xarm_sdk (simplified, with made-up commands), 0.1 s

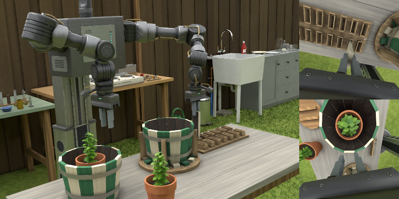R 460 -281 277, 1 1 -100, -100 0 -1, 30. L 436 363 172, 0 0 -100, -17 -98 0, 11. Base. Camera 1523 -1237 684, -64 73 -22, 76 65 -4
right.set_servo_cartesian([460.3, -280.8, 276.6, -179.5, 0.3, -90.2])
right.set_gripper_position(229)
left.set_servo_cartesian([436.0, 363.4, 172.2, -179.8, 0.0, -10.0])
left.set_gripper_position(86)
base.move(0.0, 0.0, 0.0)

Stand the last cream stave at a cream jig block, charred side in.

right.set_servo_cartesian([460.2, -280.7, 276.7, -179.5, 0.3, -90.2])
left.set_servo_cartesian([436.2, 363.5, 191.0, -179.8, -0.1, -10.1])
left.set_gripper_position(1)
base.move(0.1, 0.0, 0.0)
